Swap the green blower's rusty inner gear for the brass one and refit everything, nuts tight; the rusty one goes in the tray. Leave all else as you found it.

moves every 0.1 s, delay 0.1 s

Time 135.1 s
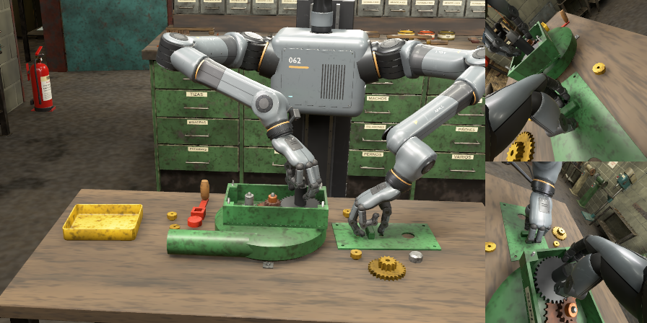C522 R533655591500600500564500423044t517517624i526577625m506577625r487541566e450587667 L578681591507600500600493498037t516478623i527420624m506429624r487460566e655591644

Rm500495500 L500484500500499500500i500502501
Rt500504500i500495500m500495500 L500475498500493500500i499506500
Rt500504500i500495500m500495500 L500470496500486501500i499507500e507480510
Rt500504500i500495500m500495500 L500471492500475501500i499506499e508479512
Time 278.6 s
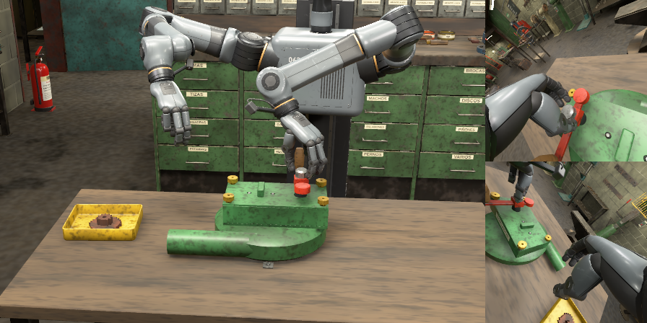C522 R457627608500600500541500409051t517513623i527580625m506580625r487540567e430576717 L533641590500600500415500553036t517479624i526427625m506427625r487460566e593565634

L501500501
L501499502500500500500
hold
hold
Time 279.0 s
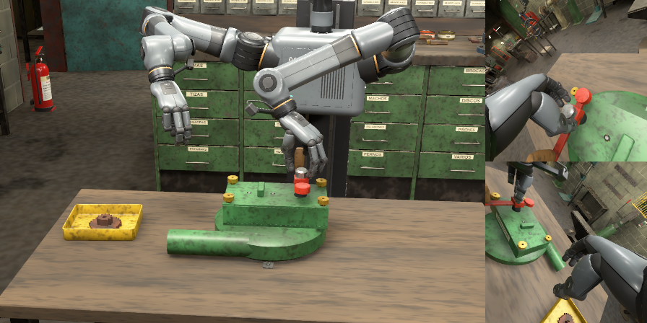C522 R457626608500600500541500409051t517513623i527580625m506580625r487540567e430576717 L533641591500600500414500552036t517479624i526427625m506427625r487460566e593565634

hold
hold
L501500500500501500500t500495500i500505500m500505500e499497502
L501500499500503500500
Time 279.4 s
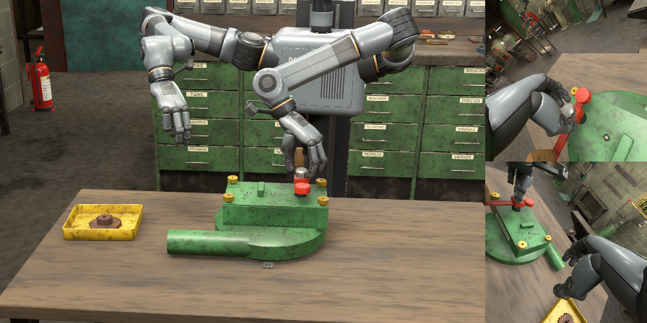C522 R457626608500600500541500409051t517513623i527580625m506580625r487540567e430576717 L533641591500600500415500552035t517478624i526428625m506428625r487460566e592564634

L500500500500504500500i500505500m500505500
L500500500500505500500t500496500i500505500m500505500
L500500500500509500500t500497499i500501499m500502499
L500500500500516500500t501491498i500504499m500503498r500500498
